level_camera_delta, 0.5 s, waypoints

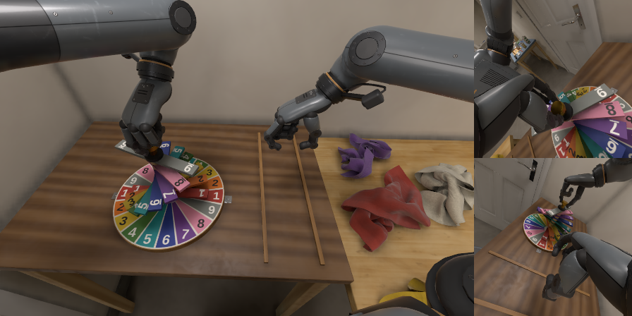R 121 334 349, 1 99 -14, -99 3 14, 24, tips 17 19 107, 26 74 109, 6 44 75, -13 41 66. L -184 309 333, 2 100 1, 31 -1 95, 14, tips 19 -25 123, 25 -66 124, 6 -45 63, -14 -43 57. Base. Camera 525, 0 72 69, 100 0 0

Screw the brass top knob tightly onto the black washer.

R499500500500500500501t501500500i501500500m500500499r500500500 L496500500499498502486t500500500i500500500m500500500r500500500 B500500500
